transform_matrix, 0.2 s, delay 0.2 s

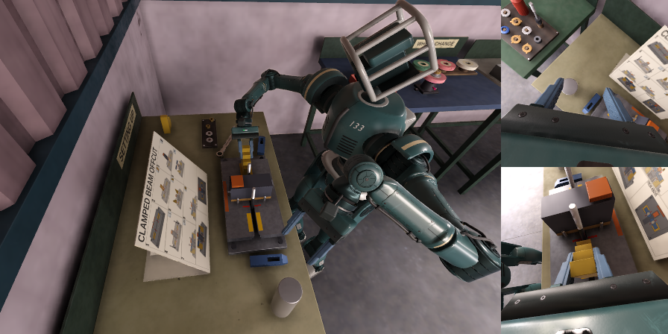R 410 -165 123, 17 70 -70, 97 -24 0, 32. L 491 342 363, 56 14 -81, 24 -97 0, 74. Base. Camera 712 516 896, -29 -60 -75, -92 38 5
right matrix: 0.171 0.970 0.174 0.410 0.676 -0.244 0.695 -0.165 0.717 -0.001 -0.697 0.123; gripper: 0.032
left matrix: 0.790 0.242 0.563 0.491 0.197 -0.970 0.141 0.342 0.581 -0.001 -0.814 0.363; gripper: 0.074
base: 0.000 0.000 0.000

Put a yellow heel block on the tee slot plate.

right matrix: 0.171 0.970 0.176 0.409 0.672 -0.245 0.698 -0.165 0.720 -0.001 -0.694 0.115; gripper: 0.000
left matrix: 0.790 0.242 0.564 0.490 0.197 -0.970 0.141 0.342 0.581 0.000 -0.814 0.363
